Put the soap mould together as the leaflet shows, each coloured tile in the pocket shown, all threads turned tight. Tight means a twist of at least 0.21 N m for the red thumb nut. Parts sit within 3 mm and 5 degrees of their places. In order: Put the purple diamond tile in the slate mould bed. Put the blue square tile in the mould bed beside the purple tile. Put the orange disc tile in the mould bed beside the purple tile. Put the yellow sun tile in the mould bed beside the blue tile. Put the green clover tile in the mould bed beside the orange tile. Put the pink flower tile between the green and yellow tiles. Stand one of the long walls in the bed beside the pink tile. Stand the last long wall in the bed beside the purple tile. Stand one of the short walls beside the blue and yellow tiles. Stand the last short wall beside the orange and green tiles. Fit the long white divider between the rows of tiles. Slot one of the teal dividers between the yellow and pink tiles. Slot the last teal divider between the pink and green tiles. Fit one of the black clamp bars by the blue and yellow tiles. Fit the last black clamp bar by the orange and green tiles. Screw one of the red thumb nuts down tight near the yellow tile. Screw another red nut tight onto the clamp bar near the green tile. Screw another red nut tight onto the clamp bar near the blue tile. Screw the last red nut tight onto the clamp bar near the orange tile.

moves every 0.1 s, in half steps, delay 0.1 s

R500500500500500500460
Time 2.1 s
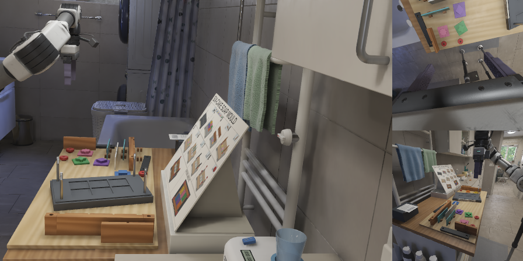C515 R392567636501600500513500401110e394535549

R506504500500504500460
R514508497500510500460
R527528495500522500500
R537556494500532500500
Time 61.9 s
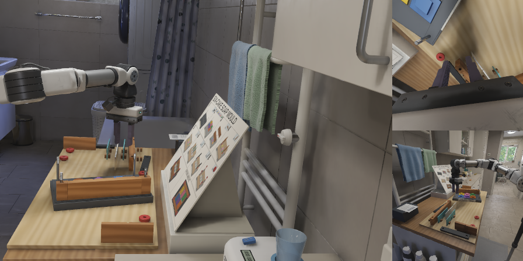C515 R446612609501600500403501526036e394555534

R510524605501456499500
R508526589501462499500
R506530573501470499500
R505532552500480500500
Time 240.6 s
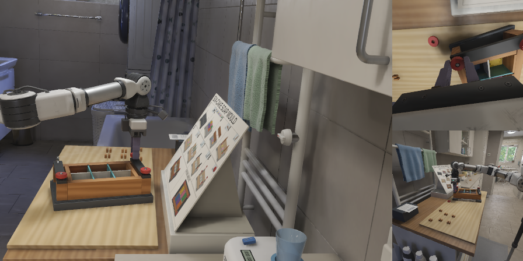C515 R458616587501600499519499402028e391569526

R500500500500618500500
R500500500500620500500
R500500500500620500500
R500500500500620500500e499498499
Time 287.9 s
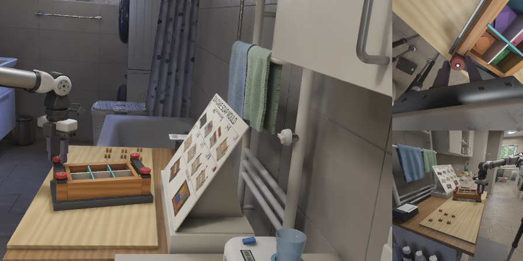C515 R403617566501600499592499462037e337543505

hold
hold
R501500499500452500500
R501500499500404500500e507544484
R500500500501382501500
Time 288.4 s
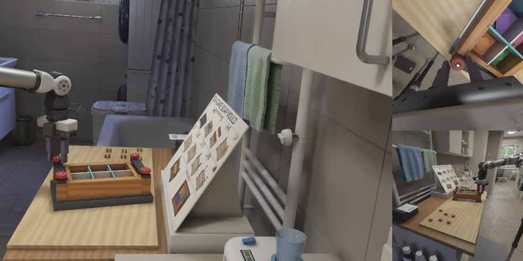C515 R403617566501600499596499473037e337544504

R500500500500380500500
R500500500500380500500
R500500500500380500500
R501500501500380500500
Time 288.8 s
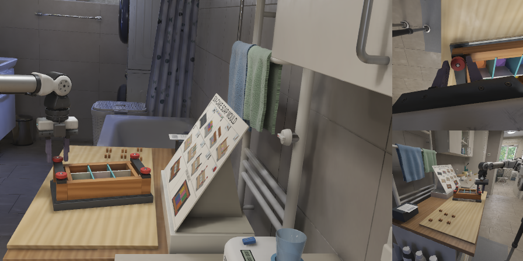C515 R403617566501600500583500555037e339554501

R500500500500380500500
R500502500500382500500
R500500500500382500500
R500500500500380500500
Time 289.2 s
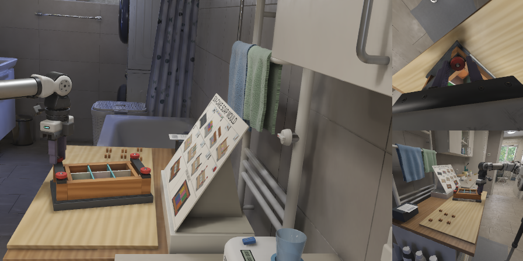C515 R403617566500600500513500599037e340562500

R500500500500380500500
R500500500500380500500
R500500500500380500500e510538498
R500500500500382500500e501510499
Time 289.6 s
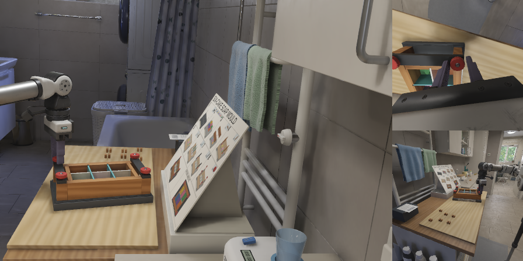C515 R403617566501600499433501574037e342568499

R500500500500382500500e497492500
R500500500500380500500
R500500500500380500500e504512501
R501500499500382500500e497492500
